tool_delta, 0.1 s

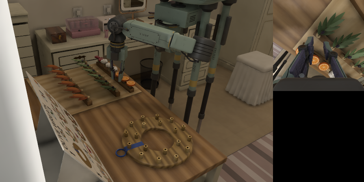R -64 560 1037, 0 100 0, -97 0 23, 24. Base. Camera 672, 3 52 85, 100 -5 0

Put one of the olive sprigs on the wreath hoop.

R500500508 B500500500
